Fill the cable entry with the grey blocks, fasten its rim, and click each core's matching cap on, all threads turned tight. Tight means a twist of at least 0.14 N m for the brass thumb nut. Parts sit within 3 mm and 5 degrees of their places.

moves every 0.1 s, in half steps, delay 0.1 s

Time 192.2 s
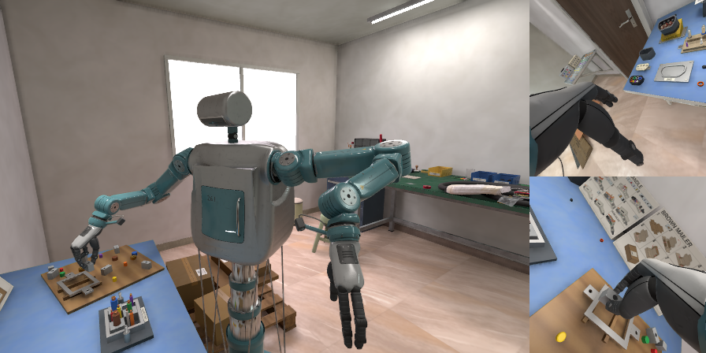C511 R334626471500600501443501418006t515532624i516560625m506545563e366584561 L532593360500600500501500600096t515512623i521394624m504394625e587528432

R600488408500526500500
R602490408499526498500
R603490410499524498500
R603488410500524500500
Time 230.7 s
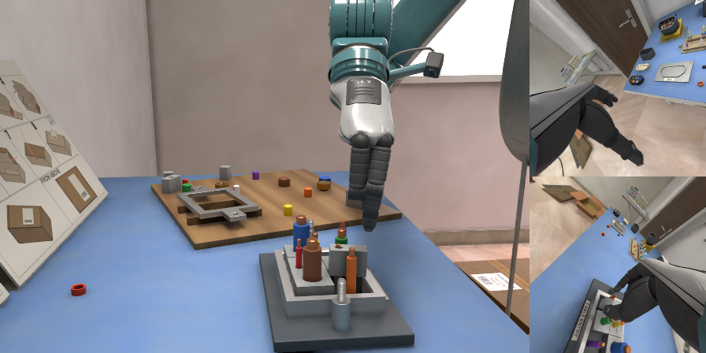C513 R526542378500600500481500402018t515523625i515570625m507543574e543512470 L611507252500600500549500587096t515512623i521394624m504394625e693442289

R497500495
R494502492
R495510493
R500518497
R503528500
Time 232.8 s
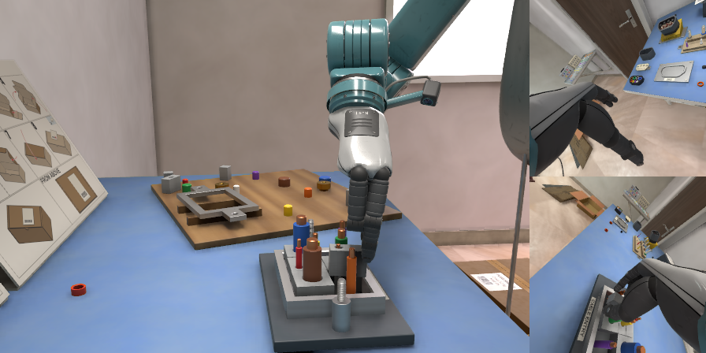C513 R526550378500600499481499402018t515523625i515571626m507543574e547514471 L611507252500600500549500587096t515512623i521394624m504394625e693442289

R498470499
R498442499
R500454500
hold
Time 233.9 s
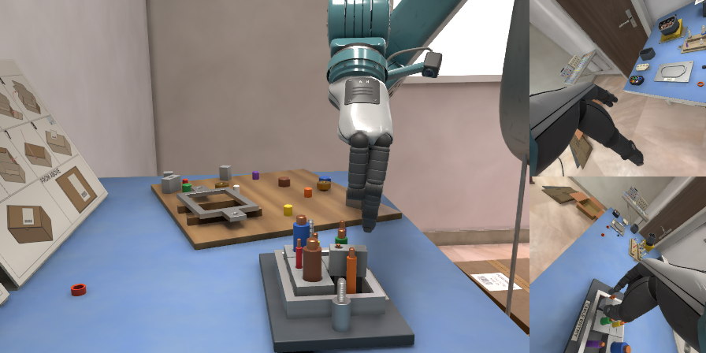C513 R526542378500600499481500402018t515524625i515571626m507543574e544512470 L611507252500600500549500587096t515512623i521394624m504394625e693442289

R475500468t500502500i500496500m500501500
R476500472t500506499i500494499
R484506484t501516496i502484495m500500498
R494514495t500501500i500498500m499500500
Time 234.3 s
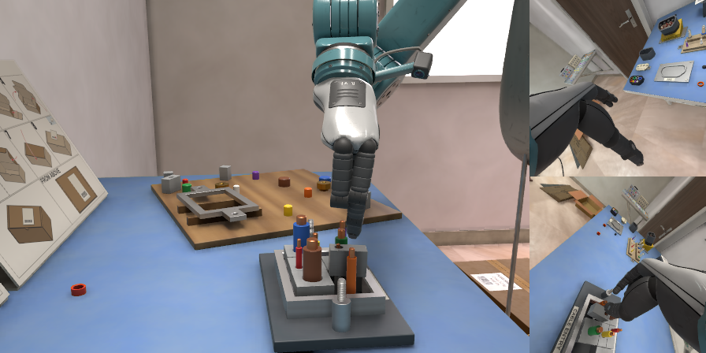C513 R521542372500600500481500402009t516529623i516563625m507544574e542512463 L611507252500600500549500587096t515512623i521394624m504394625e693442289

R498522499t499495501i499506501
R500528500t499490503m500500502
R502532501
R502530501
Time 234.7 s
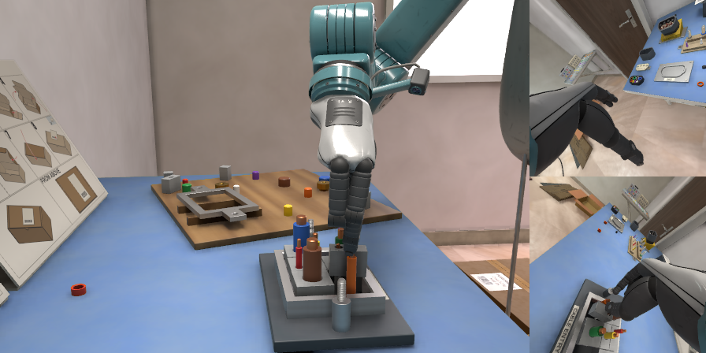C513 R521547371500600500481500402011t515528624i516565625m506544574e543513463 L611507252500600500549500587096t515512623i521394624m504394625e693442289

R502528501
R500536503
hold
hold
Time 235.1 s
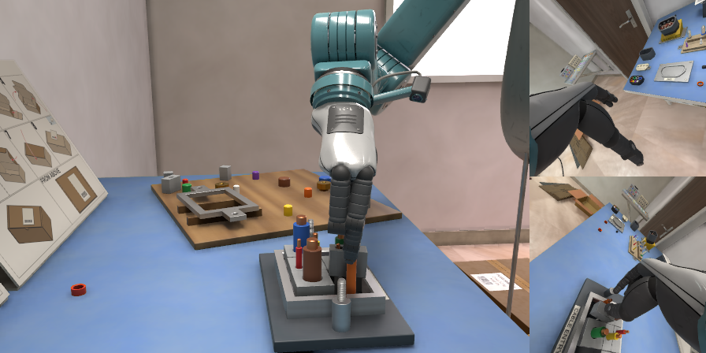C513 R521548371499600500481500402013t515527624i515566625m507544575e543513463 L611507252499600500549500587096t515512623i521394624m504394625e693442289

R502536504
R502536504
R502534504t500502500
R502516504
R500496503
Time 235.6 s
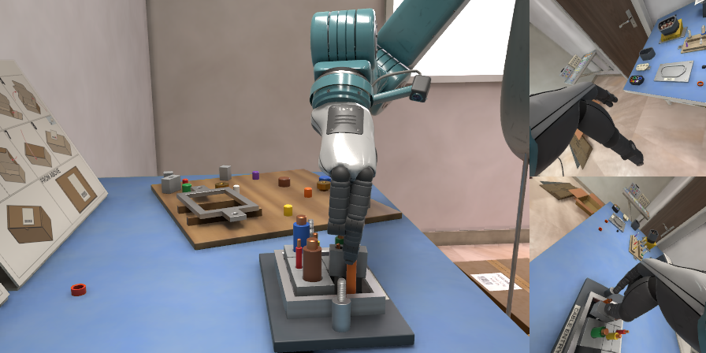C513 R521548371500600501481501402013t515527624i515566625m507544575e543513462 L611507252499600500549500587096t515512623i521394624m504394625e693442289

R499474502t501501501
R499456502
R502466501t501499500
Rt500499500
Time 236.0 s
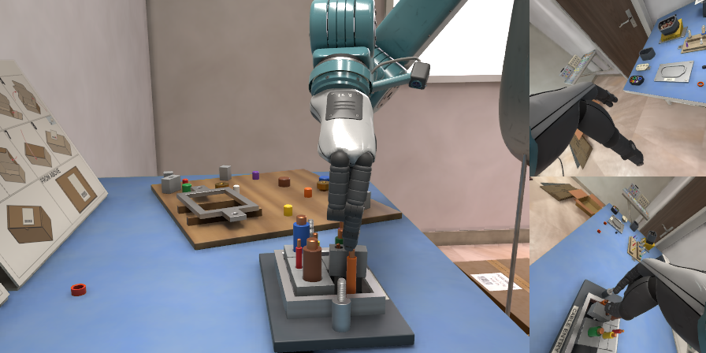C513 R521544371500600500481500402011t515528625i515566625m507544575e542512463 L611507252500600500549500587096t515512623i521394624m504394625e693442289

hold
hold
hold
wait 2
R509500511t500496500i500504501
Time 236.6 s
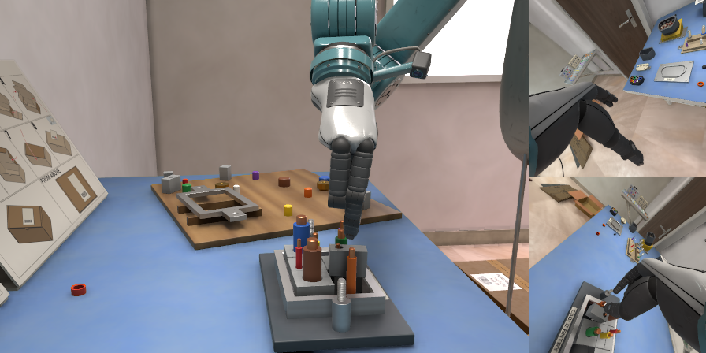C513 R521542372500600500481500402012t515527625i515566625m507544575e541511463 L611507252500600500549500587096t515512623i521394624m504394625e693442289

R519500518
R523500522i500504500
R522502524
R514510514
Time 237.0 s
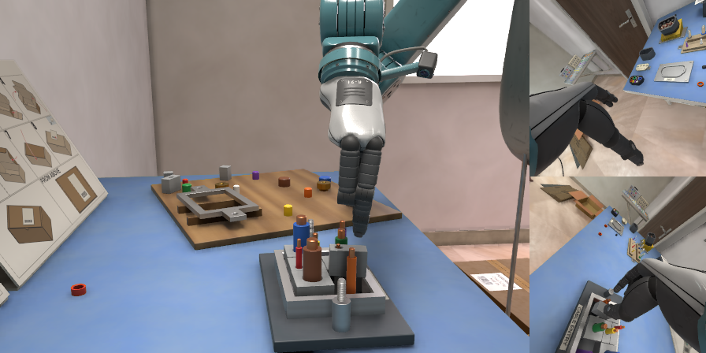C513 R524542375500600500481500402018t515524625i515569626m507544575e543512466 L611507252500600500549500587096t515512623i521394624m504394625e693442289

R505520504
R500530500
R500536500
R500532500
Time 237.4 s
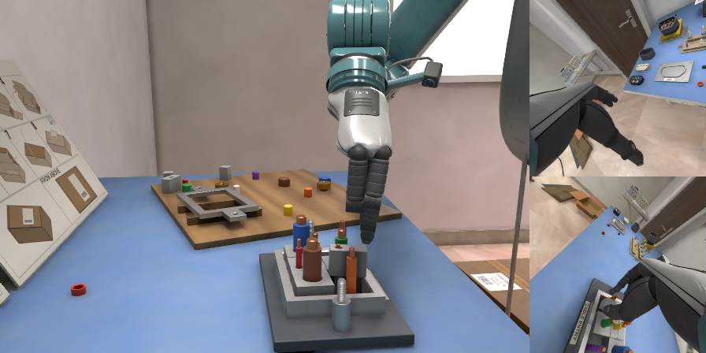C513 R526546376500600500481500402018t515524625i515570625m507544575e545513469 L611507252500600500549500587096t515512623i521394624m504394625e693442289

R499524502
R500512503
R500504506
R500500506
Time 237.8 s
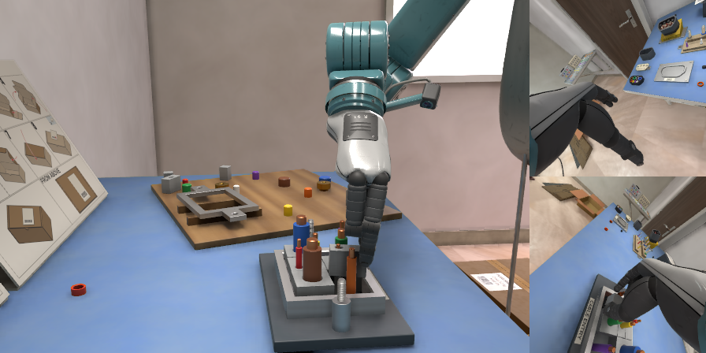C513 R526551377500600500481500402018t515524625i515570625m507544575e546514469 L611507252500600500549500587096t515512623i521394624m504394625e693442289

R502500504
R505500504
hold
hold
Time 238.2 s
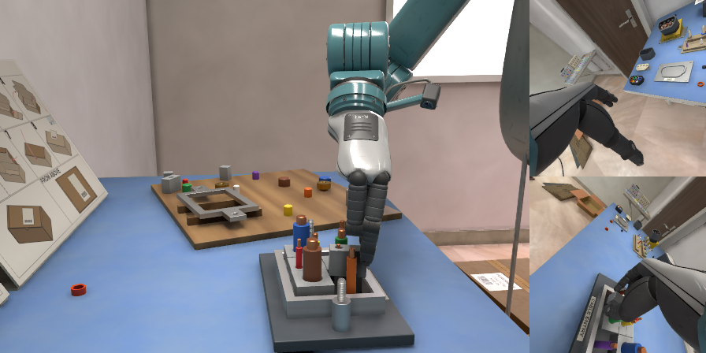C513 R526551378500600500481500402019t515524625i515570625m507544575e547514470 L611507252500600500549500587096t515512623i521394624m504394625e693442289

hold
R500496500
R500494500
hold
hold
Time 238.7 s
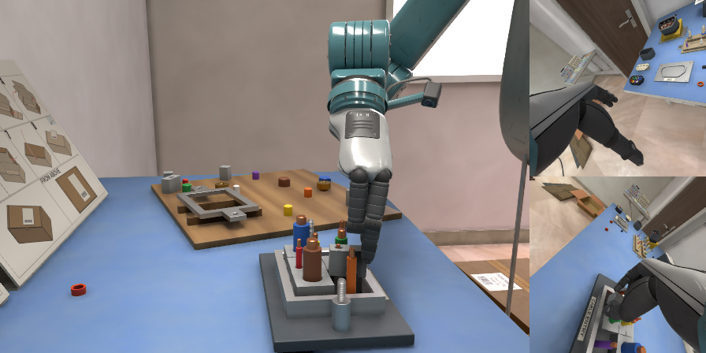C513 R526550378500600500481500402019t515524625i515571625m507544575e547514471 L611507252500600500549500587096t515512623i521394624m504394625e693442289

hold
R500468500
R500442500
R500456500
